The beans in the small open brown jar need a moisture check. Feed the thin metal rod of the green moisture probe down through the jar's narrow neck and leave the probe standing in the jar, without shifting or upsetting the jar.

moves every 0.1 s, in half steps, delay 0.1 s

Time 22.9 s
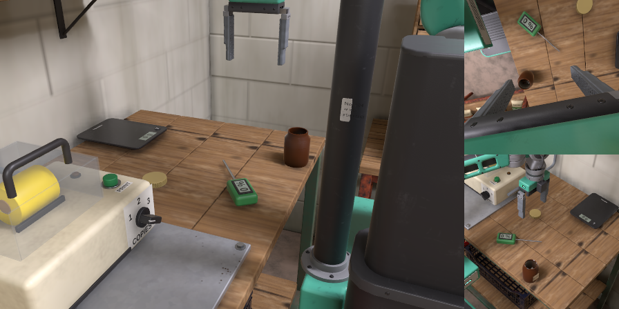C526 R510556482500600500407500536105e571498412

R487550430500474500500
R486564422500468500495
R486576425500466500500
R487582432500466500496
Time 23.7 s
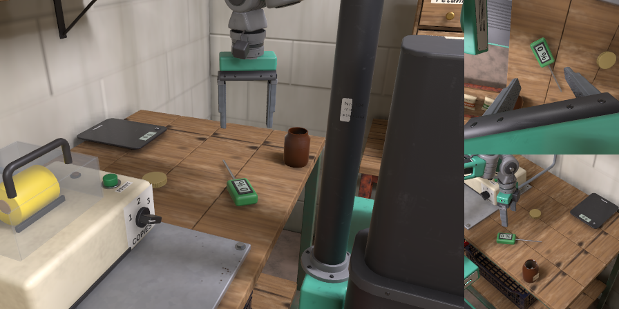C526 R504588455500600506400500490086e579497401

R492594475515472503500
R494588484515480503500
R496570493511488504500
R497548497505494503500
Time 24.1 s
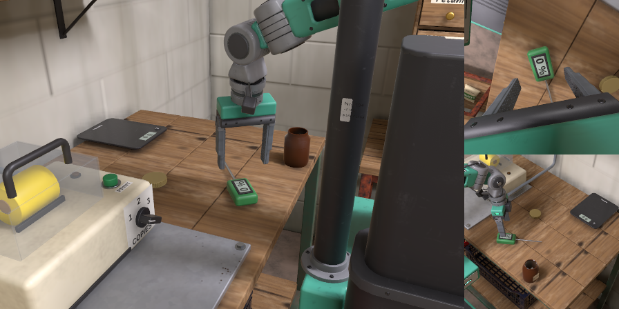C526 R503606451497599516403501475086e579499400

R497524500
R500510500501500502500
hold
hold
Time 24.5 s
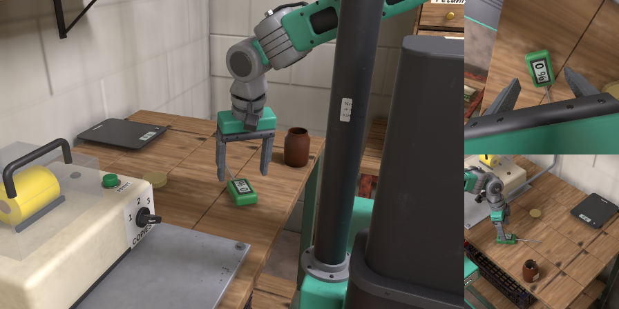C526 R503609451495598517403500474086e578499401

hold
R500508500
R500518497
R502534499
R500544503500500500492
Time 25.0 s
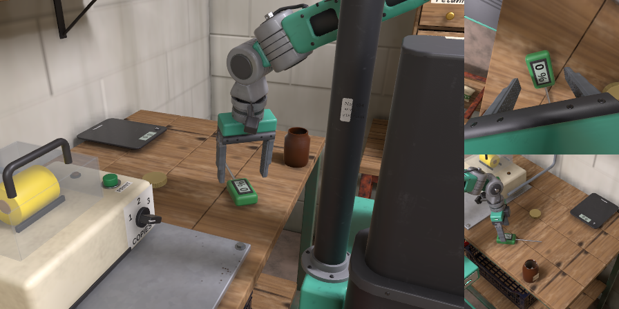C526 R503612451495598517403500474086e577500401

R498548507
R498540507500500500484
R498526504
R500514503
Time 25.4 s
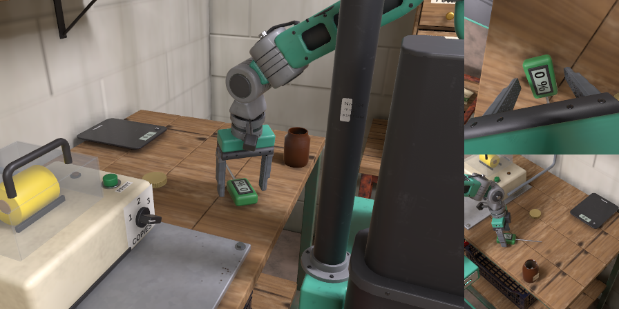C526 R503621452496599517403500474085e572501404

hold
hold
hold
hold
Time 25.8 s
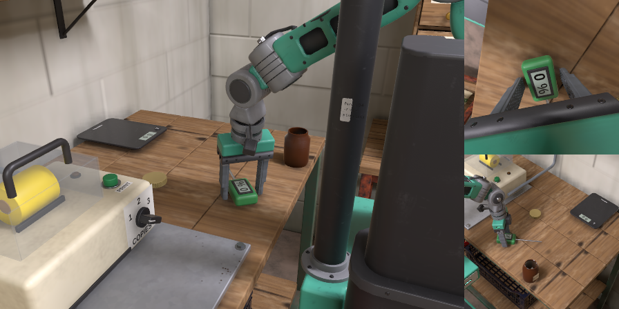C526 R503622452496599517403500474070e572501404

hold
R500500500500500500460
R500500500500500500460
R500500500500500500460
hold
R500500500500500500460
R500500500500500500460
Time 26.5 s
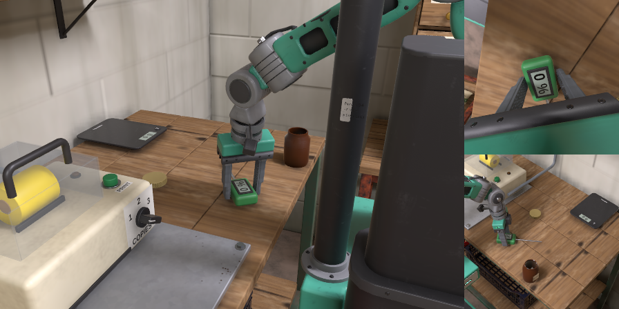C526 R503622452496599517403500474052e571501404

R500500500500500500490
R500500500500500500490
R502494499500500500490
R502480499
R501462502500508500500
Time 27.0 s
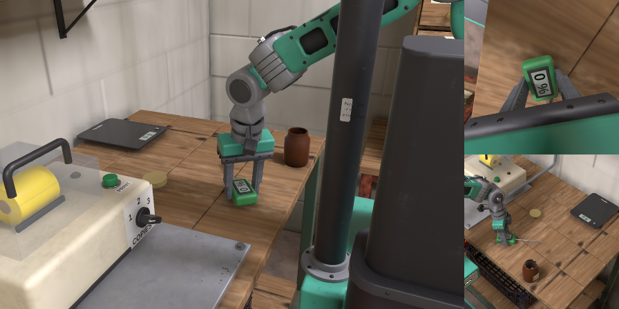C526 R503621452496599517403500474051e573501403

R504446505500518500500
R507442508500528500500
R508448506500536500500
R508458506500538500500
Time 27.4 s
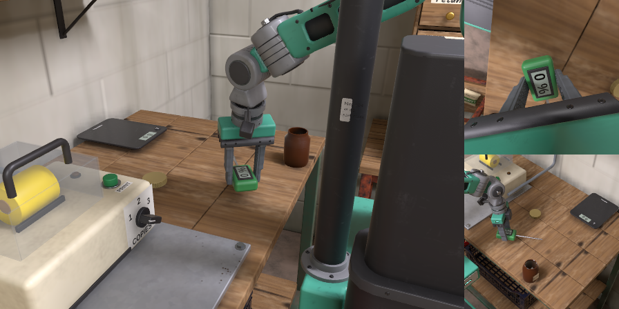C526 R504611453498598517401500488051e576499401

R508462506500538500500
R509464508499540498500
R511466509499540498500
R511466509500540500500
